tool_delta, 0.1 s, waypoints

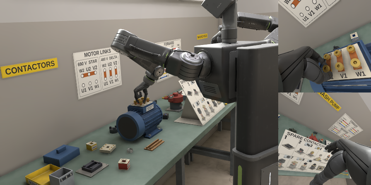R 443 168 1620, 0 100 0, -50 0 86, 81, tips 13 -10 103, 18 89 104, 3 90 105, -11 90 102, -24 88 86. L -16 402 1461, 2 100 0, 99 -2 -14, 9, tips 15 -25 104, 13 -55 105, 6 -37 53, -9 -36 47, -18 -35 42. Base. Camera 599, -2 23 97, 100 7 0

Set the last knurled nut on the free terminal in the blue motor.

R500499499500500500500 L499499496502500474499t500500500i500504499m500500500r500500500l501501501 B500500500
